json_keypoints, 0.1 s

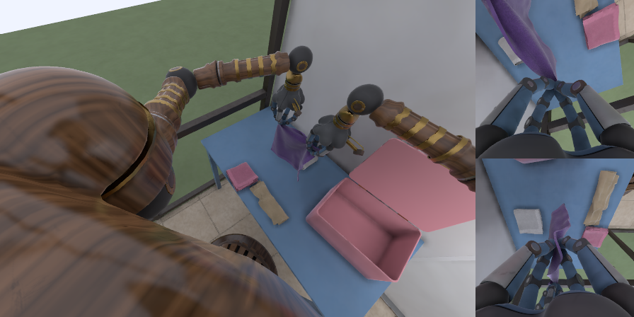R 624 14 1090, 5 13 -99, -43 90 10, 2, tips 0 -9 181, 14 4 180, 2 12 182, -14 -1 180. L 692 205 1089, 0 0 -100, -100 4 0, 3, tips 0 9 179, 13 1 178, 0 -13 179, -12 0 178. Base. Head 35 58. Camera 95 41 1685, 43 30 -85, 57 -82 0
{"right": {"points": [618.5, -2.1, 1209.0, 628.7, 4.4, 1089.2, 619.6, 23.7, 1091.4], "thumb": [0.0, -8.7, 180.7], "index": [14.5, 3.6, 180.4], "middle": [2.5, 12.4, 181.7], "ring": [-13.6, -1.2, 180.2]}, "left": {"points": [692.9, 205.6, 1209.1, 681.2, 205.5, 1089.1, 703.7, 204.7, 1089.0], "thumb": [0.0, 8.9, 178.7], "index": [13.4, 1.0, 178.4], "middle": [0.2, -13.2, 178.8], "ring": [-12.3, -0.2, 177.8]}, "base": [0.0, 0.0, 0.000], "head": [0.612, 1.012]}

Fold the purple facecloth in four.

{"right": {"points": [618.5, -2.1, 1209.2, 628.4, 5.1, 1089.4, 619.9, 23.1, 1091.4], "thumb": [0.0, 3.4, 174.0], "index": [-1.7, 0.4, 171.6], "middle": [-0.3, -5.5, 170.6], "ring": [1.4, -0.2, 172.1]}, "left": {"points": [693.0, 205.6, 1209.0, 682.6, 205.6, 1089.1, 702.6, 204.8, 1089.0], "thumb": [0.0, 1.7, 174.6], "index": [2.8, 0.1, 171.9], "middle": [0.0, -2.0, 172.8], "ring": [-2.6, -0.3, 172.4]}, "base": [0.2, 0.0, 0.000], "head": [0.611, 1.012]}
